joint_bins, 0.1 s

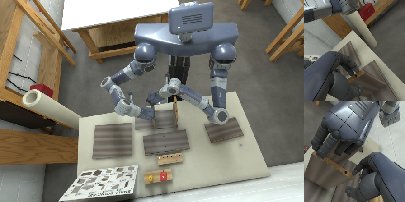R joints 66 65 -67 109 104 -98 -52, 356 -192 1080, 0 0 -100, -11 99 1, 17, tips 15 24 124, 15 69 125, 6 44 75, -10 40 66, -22 39 60. L joints -5 69 -71 111 60 -80 24, 250 -159 1080, 0 0 -100, -12 99 0, 29, tips 15 -25 124, 24 -69 125, 6 -69 125, -10 -40 66, -22 -39 59. Torso joints 653. Base. Camera 659 -72 2031, -39 -10 -91, -8 99 -8

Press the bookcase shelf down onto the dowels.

130 122 123 128 122 129 123 46 128 128 128 128 128 128 128 128 128 128 128 128 128 128 128 130 122 122 128 122 132 127 78 128 128 128 128 128 128 128 128 128 128 128 128 128 128 128 128 128 128 128
